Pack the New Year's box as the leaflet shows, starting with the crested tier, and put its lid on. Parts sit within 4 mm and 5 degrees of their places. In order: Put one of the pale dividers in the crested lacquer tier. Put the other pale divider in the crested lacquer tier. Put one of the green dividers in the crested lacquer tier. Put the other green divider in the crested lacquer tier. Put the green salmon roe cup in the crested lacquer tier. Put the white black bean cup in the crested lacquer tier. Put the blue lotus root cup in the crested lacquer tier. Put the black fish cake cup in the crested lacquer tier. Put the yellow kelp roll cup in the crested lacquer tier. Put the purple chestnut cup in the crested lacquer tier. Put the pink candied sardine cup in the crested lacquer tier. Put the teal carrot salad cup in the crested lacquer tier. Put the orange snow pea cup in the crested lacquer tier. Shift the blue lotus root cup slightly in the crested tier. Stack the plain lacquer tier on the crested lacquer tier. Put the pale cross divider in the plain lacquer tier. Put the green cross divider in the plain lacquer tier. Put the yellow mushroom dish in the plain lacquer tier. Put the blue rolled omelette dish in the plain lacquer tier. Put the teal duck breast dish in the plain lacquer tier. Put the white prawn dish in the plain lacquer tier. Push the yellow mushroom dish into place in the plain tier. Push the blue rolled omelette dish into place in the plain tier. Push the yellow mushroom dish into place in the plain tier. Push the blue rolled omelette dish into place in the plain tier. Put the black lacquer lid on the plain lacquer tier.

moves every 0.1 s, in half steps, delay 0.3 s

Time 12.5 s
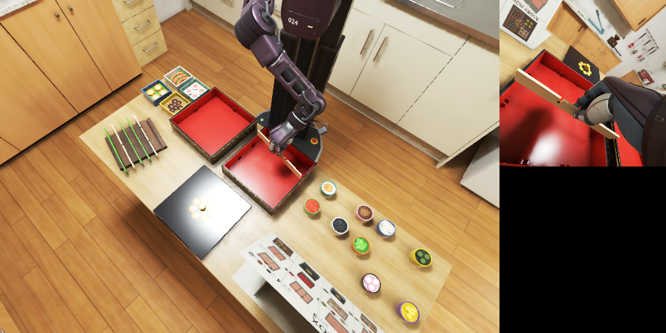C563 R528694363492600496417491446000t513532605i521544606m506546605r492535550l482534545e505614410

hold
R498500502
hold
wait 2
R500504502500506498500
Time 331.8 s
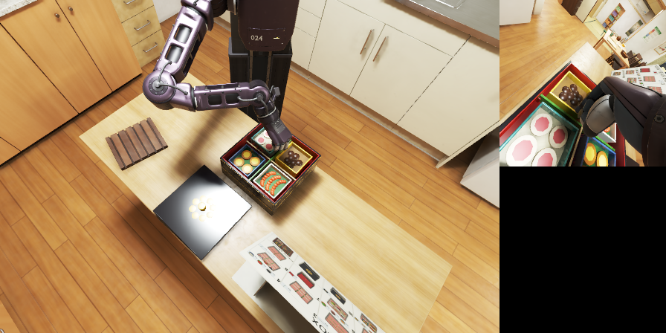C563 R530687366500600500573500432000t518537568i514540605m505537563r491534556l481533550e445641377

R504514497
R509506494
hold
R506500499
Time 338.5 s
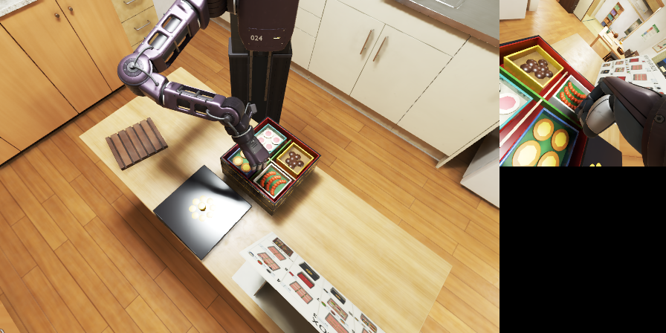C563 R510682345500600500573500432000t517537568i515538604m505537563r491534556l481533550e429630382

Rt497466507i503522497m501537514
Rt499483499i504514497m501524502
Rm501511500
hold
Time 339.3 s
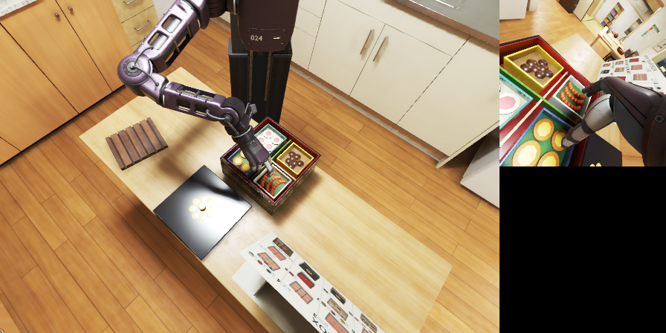C563 R510682345500600500573500432080t513490603i519587605m505590606r491534556l482533550e429630382

R440494467t500511500i500490500m500488501
R422512457t500501500i500498500m500498500
R412526451t500513499i499493499m500495499r500500498l500500499
R410536451t500504500i500496500m500495500r500500499
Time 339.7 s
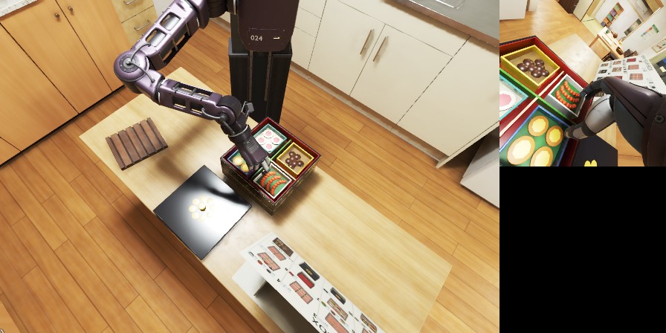C563 R503679341500600500573500432054t513506605i520573606m505573605r491534556l482533550e425626385

R410538451t500504500i500495500m500495500e481496518
R413538453t500502500i500498500m500499500r500500501
R417538454t501517497i499492499m500493499r500500499l501500499
R426544460t500501500i500499500m500499500r500500501l501500501
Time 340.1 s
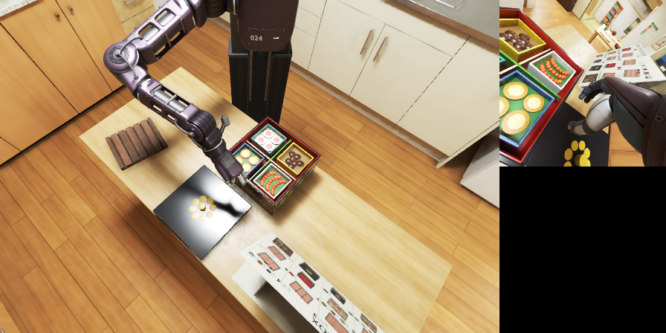C563 R486685332500600501573500432041t513513605i520567605m505568605r491534555l482533550e419626390

R435548464t500496500i500501500m500499500
R452548473t499491501r500500501l500500501
R472544485
R489530494
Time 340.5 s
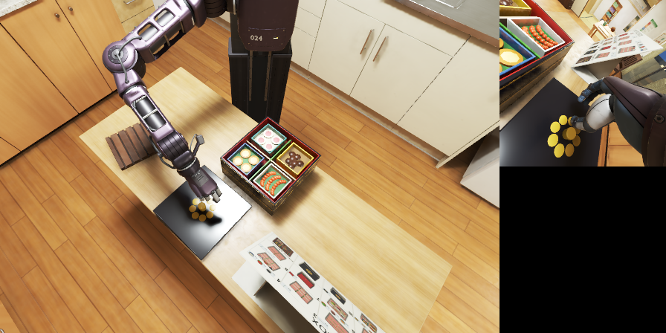C563 R470694322500600501573500432031t513520604i519563605m505564605r491534555l482532550e420629390

R498512500
hold
hold
hold
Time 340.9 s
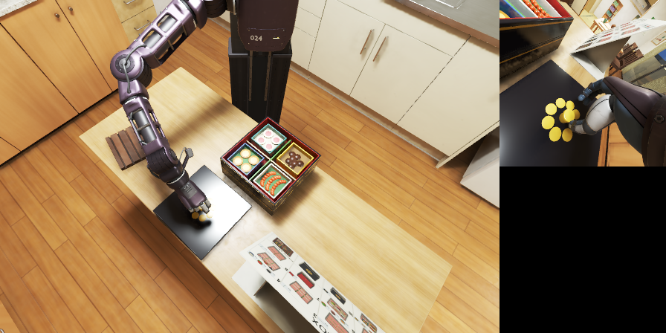C563 R464702319500600500573500432039t513514605i520565605m505565605r491534556l482532550e422633390

R502512502
R503524504
R503536505
R503538504498500500500
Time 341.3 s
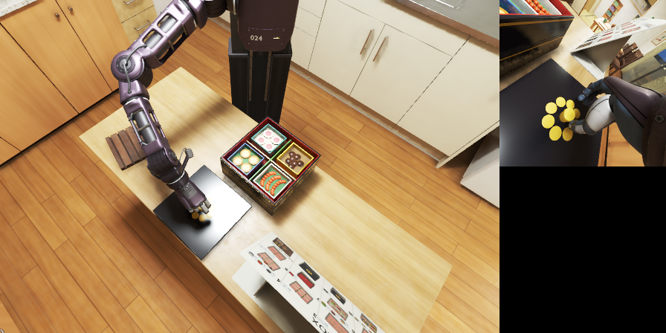C563 R464703319500600500573500432039t513514605i520565605m505565605r491534556l482532550e422634390

R503536504
R502528502
R502516502
hold
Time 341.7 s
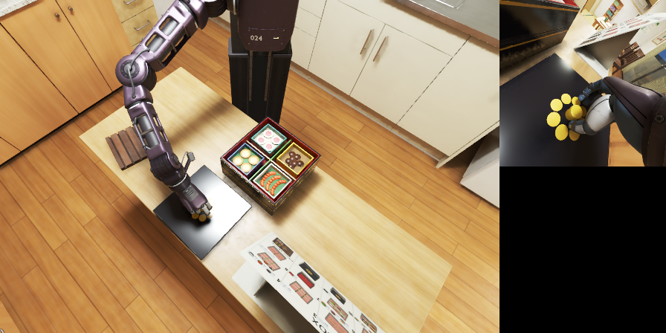C563 R464711320500600500573500432039t513514605i520565605m505565605r491534556l482532550e424638390

hold
hold
Rt500506500i500495500m500495500
R500498502
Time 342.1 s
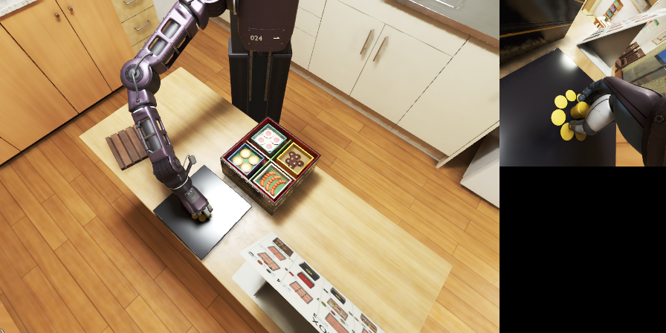C563 R464713320500600500573500432039t513514605i520565605m505565605r491534556l482532550e425640390

Rt500506500
Rt500505500i500496500m500496500
Rt500504500i500496500m500496500
Rt500504500i500496500m500496500
Rt500505500i500496500m500496500
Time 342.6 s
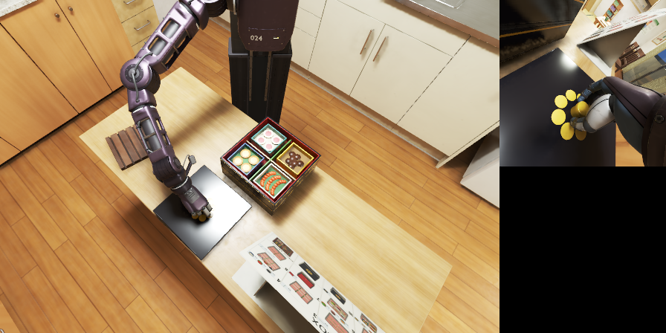C563 R464713320500600500573500432027t513520605i520560605m505560605r491534556l482532550e425640390

Ri500496500m500496500
Rt500499500i500496500m500496500
Ri500495500m500496500
Rt500505499i500499500m500499500
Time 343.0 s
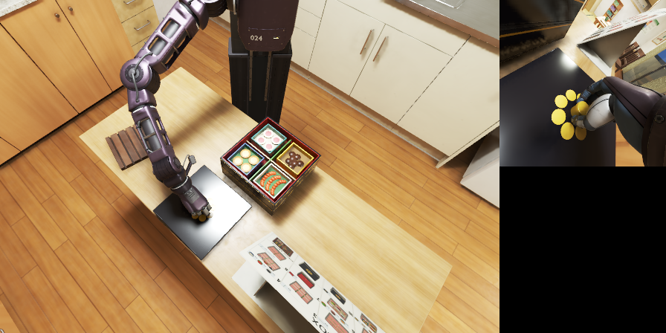C563 R464713320500600500573500432018t513524605i520555605m505555605r491534556l482532550e425640390

Rt501513497i500498499m500498499r500500498l500501499
Rt502518495i499496498m500496498l501500498
Rt501517494i499494497m500494497r500500497l501500498
R504488501t501516495i499492498m500493497l501500498
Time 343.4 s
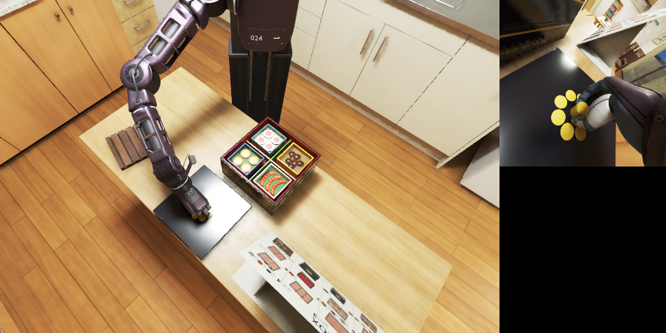C563 R464713320500600500573500432017t513524605i520554606m505553605r491534555l482533550e425640390

R504470499m500492497r500500498l501500498
R502444498t501514496r500500498l500500498e482464500
R502416500r500500498l500500498e474450501
R502398502e471444506
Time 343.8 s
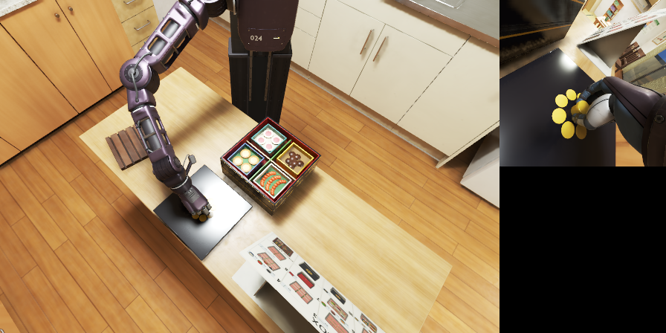C563 R464711320500600500573500432015t513526604i520554605m505554605r492534553l483533547e424639390

R503390504t501515495r500500498l500500498e473446508
R507390507e477446507
R517390511
R535404521r500501498l500501499
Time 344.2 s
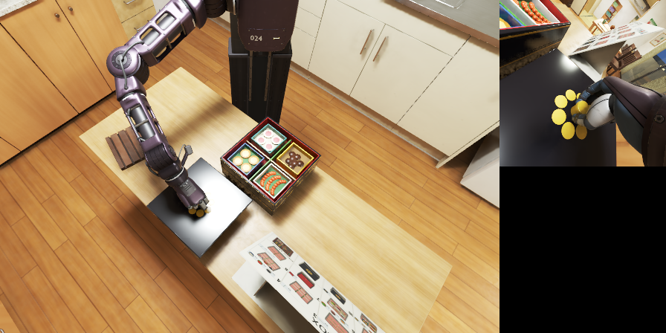C563 R464692319500600499573500432015t513526605i520554605m506554605r492534550l482533545e419628391

R559422537
R578448549
R589474557
R594490560
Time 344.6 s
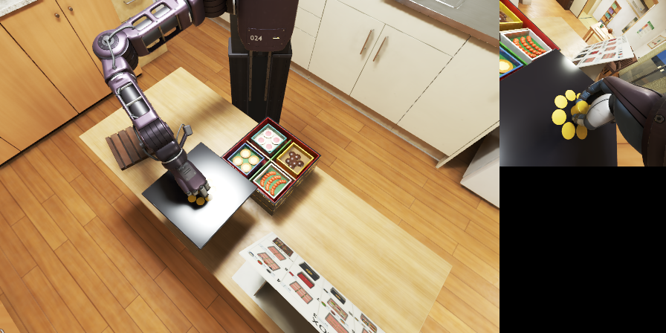C563 R471673324500600499573500432015t513526605i520554605m506554605r492534548l482534544e415619392

R594496562502502498500
R594498560e523502475
R594498560
R592498559
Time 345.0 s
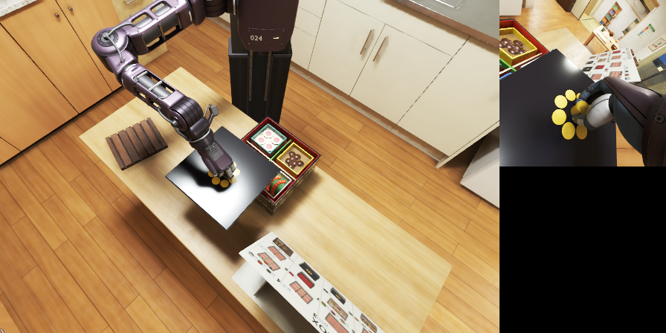C563 R489669336500600500573500432015t513526605i520554605m506554605r492534548l482534544e418618390

R590502559
R585510554t503515495r500501499l500501499
R578518549500502500500
R561524538
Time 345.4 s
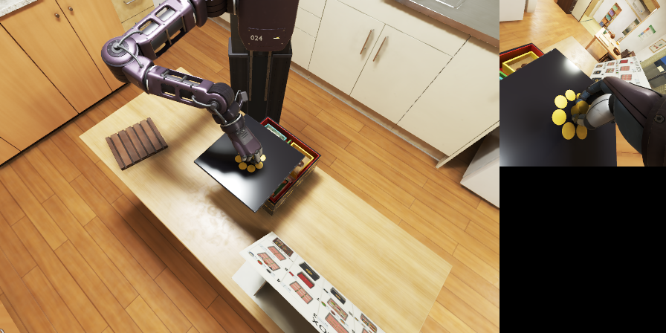C563 R508670348500600500573500431015t513526604i520554605m506554605r492534548l482534544e426621382

R538530525
R517526515
R506512507
hold
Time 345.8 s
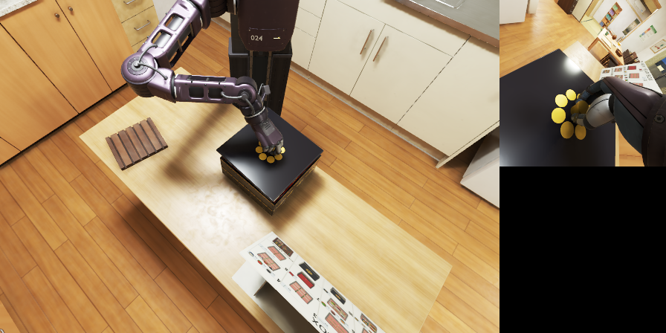C563 R520675356500600500572500431015t514526605i520554606m506553605r492535547l482535543e435627377

hold
R502506502498498500500t500515495i498492497r499501500
R503516504498496498500e498504502
R503522504498494498500
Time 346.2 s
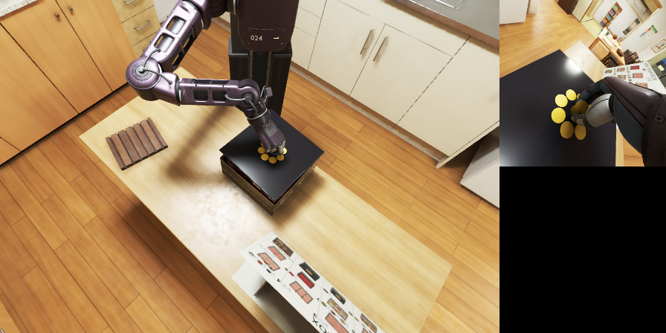C563 R521677356500600500572500431015t514526605i520554606m506553605r492535547l482535543e436628377

R503518504498494498500
R501512504
hold
R502498502
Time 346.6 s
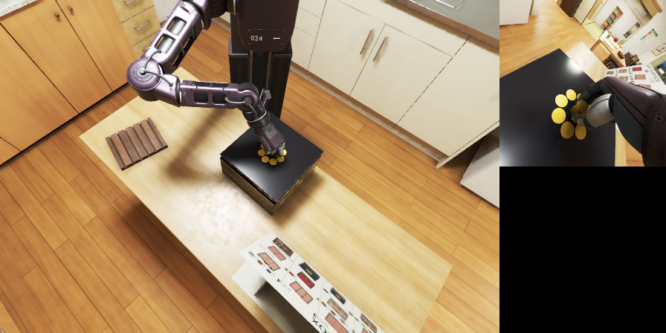C563 R521681356501600498575498433015t514526605i520554605m506554605r491536547l482535543e436630378

hold
hold
hold
R500496502498502500500
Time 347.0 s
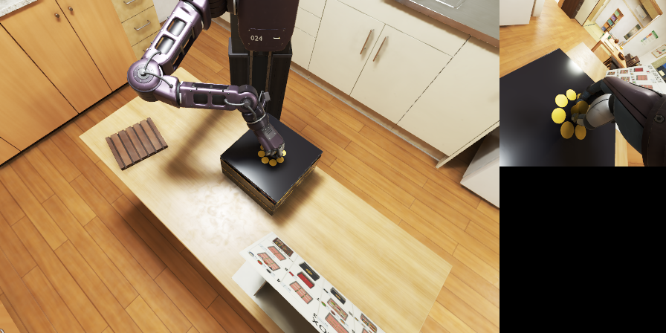C563 R521682357501600498575498434015t513526605i520554605m506554605r491536547l482535543e436631378

R500498502498502502500
R500500502498502502500
R502504502
R502508502500502500500
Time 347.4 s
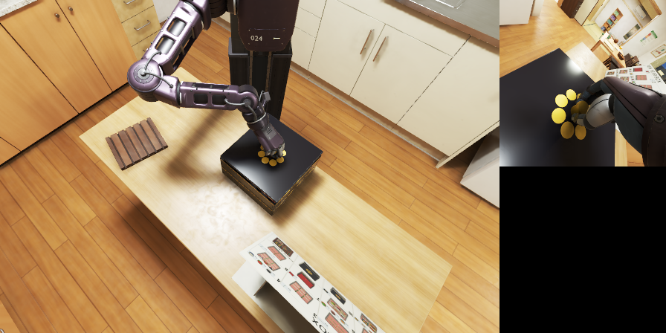C563 R521682356501600498574498433015t513526605i520554605m506554605r491536547l482535543e436631378

R502512502
hold
hold
Rt500514496
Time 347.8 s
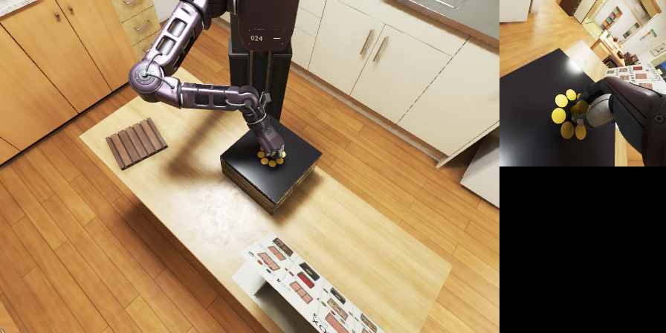C563 R521684356500600498573498432015t513526605i520554605m506554605r491536547l482535543e436632378

hold
hold
R502500502t500508498i500496499m500496498
Rt501500500i500501500m500500501
Rt500498500i500502500m500502500
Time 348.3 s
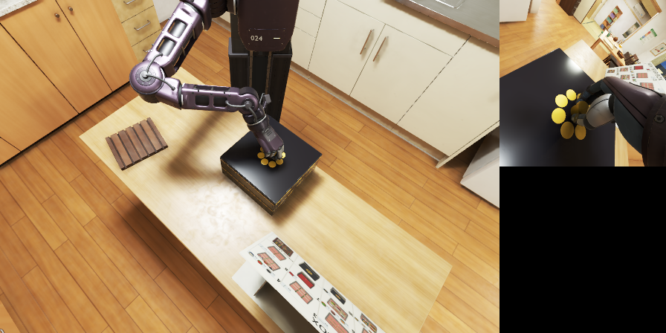C563 R521684356500600497573498432015t513526605i520554605m506553605r491536547l482535543e436632378

Rt500496500i500504500m500504500
Rt500490499i500511500m500510499r500500501l500500501
Rt500489499m500511499r500500503l501498504
Rt500492500i500507500m500508500r500498505l500499503
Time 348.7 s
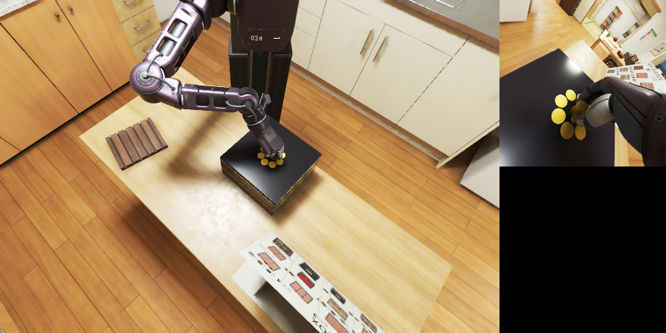C563 R521685356501600497573498432019t513523605i520555605m506555606r491536547l482535543e436633378

R500500502i500502500m500503500r500499503l501498503
Rr501498503l500499504
Rr500499504
R502488502r500499503l500501502
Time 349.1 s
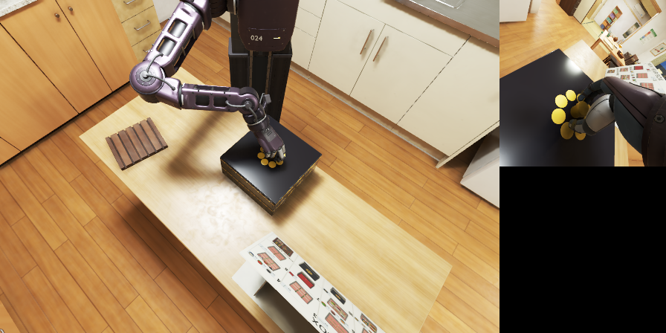C563 R521684356501600497573498432040t513513604i520566605m506566605r491535551l482533546e436633378

R502468502l501500501
R502444500r500500501l501500501
R502424500
R502412502e496440489
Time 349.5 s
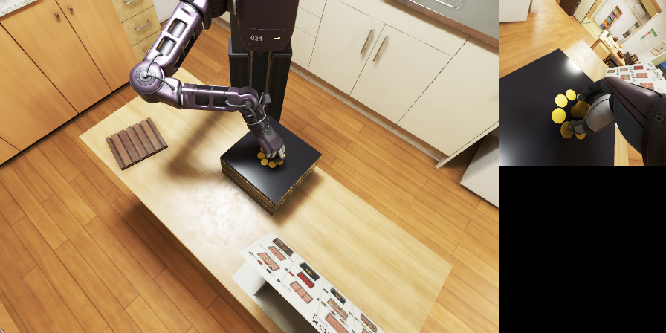C563 R521683356500600497573498432040t513512605i520566605m506566605r491533555l482533549e436631378

R502406502
R502414502
R500432502
R500458502
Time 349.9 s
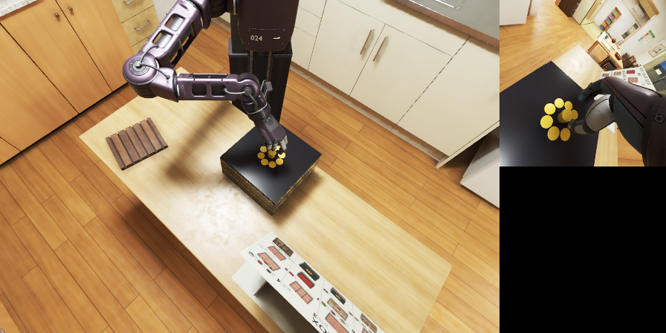C563 R521667356501600497573498432040t513512605i520566605m506566605r492533555l482533550e435620376

R502482502
hold
hold
hold
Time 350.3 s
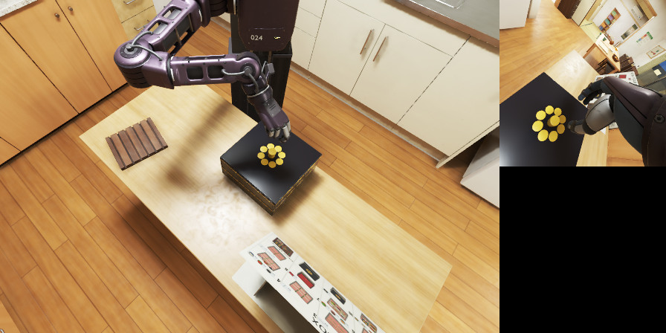C563 R520655356501600497573498432040t513512605i520566605m506566605r492533555l482533550e435614375

hold
hold
R502498502
hold
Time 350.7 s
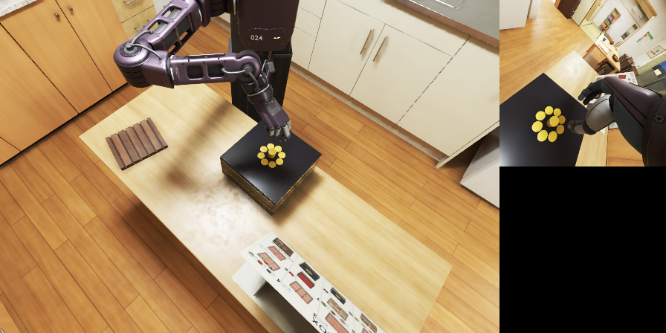C563 R521655356500600497573498432040t513512605i520566605m506566605r492533555l482533550e435614375

hold
hold
hold
hold
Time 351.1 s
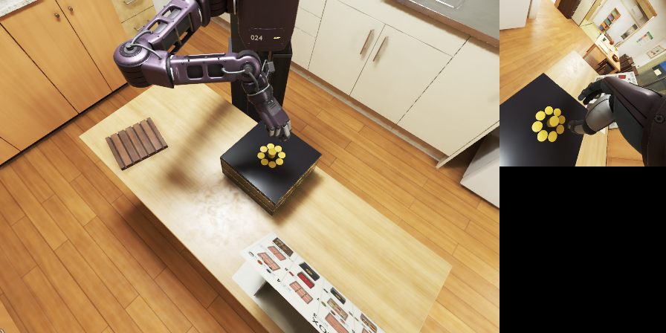C563 R521655356500600497573498432040t513512605i520566605m506566605r492533555l482533550e435614375

done
